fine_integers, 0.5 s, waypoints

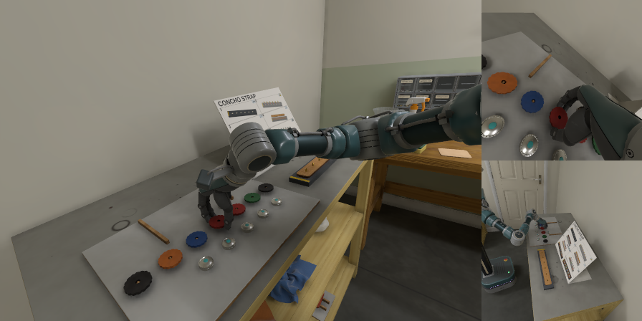R 564 -153 28, 1 0 -100, 98 -21 1, 40, tips 15 17 125, 24 72 126, 6 72 126, -10 40 61, -21 40 55. Base. Camera 283 194 352, 47 -80 -37, -88 -47 -9
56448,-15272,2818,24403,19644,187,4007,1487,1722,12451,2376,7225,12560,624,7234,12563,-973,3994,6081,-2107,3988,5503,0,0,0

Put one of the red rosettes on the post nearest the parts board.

55520,-17657,6944,24388,19618,176,2594,1587,2971,12242,2276,6550,12437,623,6660,12434,-968,4100,5711,-2138,4129,5135,-37,-71,-5
